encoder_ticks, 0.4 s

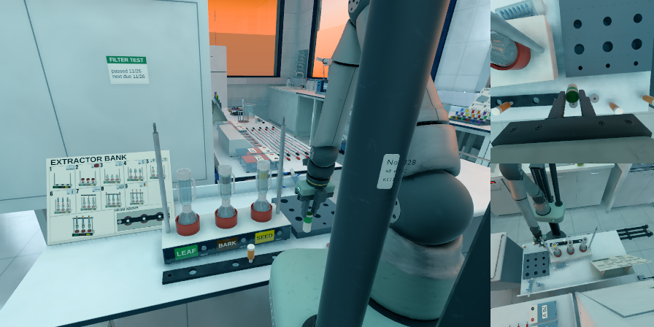R joints -6 29 2 139 5 2 -13, 406 56 128, 17 5 -98, 27 -96 0, 26. Torso joints 568. Base. Camera -281 272 569, 93 0 -36, 0 -100 1
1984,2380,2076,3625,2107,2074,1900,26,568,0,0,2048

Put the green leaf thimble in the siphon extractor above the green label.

1814,2226,2020,3608,2091,2242,1982,0,568,0,0,2048
